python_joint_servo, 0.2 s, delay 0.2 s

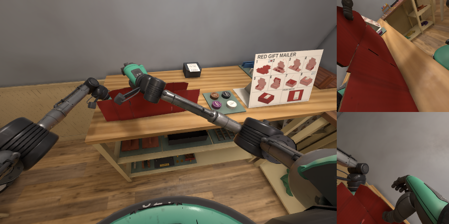R joints 48 20 -59 102 -4 -49 52, 564 85 233, 59 27 -76, 68 33 65, 70, tips 15 3 124, 21 88 126, 4 88 125, -12 89 122, -27 91 109. L joints 61 19 -53 35 92 -75 -87, 577 159 18, 1 -1 -100, -3 100 -1, 18, tips 14 -30 125, 21 -63 126, 4 -63 125, -13 -64 121, -28 -66 109. Torso joints 371. Base. Head -9 47. Camera 85 -13 547, 66 -10 -75, -15 -99 0
right.servo_j([0.833, 0.342, -1.035, 1.785, -0.064, -0.863, 0.912])
right.gripper.move(0.070)
right.move_thumb(0.015, 0.003, 0.124)
right.move_index(0.021, 0.088, 0.126)
right.move_middle(0.004, 0.088, 0.125)
right.move_ring(-0.012, 0.089, 0.122)
right.move_little(-0.027, 0.091, 0.109)
left.servo_j([1.063, 0.335, -0.932, 0.604, 1.599, -1.307, -1.527])
left.gripper.move(0.018)
left.move_thumb(0.014, -0.030, 0.125)
left.move_index(0.021, -0.063, 0.126)
left.move_middle(0.004, -0.063, 0.125)
left.move_ring(-0.013, -0.064, 0.121)
left.move_little(-0.028, -0.066, 0.109)
torso.move(0.371)
base.move(0.000, 0.000, 0.000)
head.move(-0.151, 0.821)

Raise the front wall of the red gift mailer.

right.servo_j([0.690, 0.410, -1.074, 2.020, -0.203, -0.980, 0.966])
right.gripper.move(0.067)
right.move_thumb(0.013, 0.006, 0.124)
right.move_index(0.021, 0.089, 0.126)
right.move_middle(0.004, 0.089, 0.125)
right.move_little(-0.027, 0.090, 0.108)
left.servo_j([1.063, 0.310, -0.933, 0.542, 1.599, -1.297, -1.566])
left.gripper.move(0.020)
left.move_thumb(0.015, -0.029, 0.125)
left.move_index(0.020, -0.065, 0.127)
left.move_ring(-0.013, -0.064, 0.122)
torso.move(0.370)
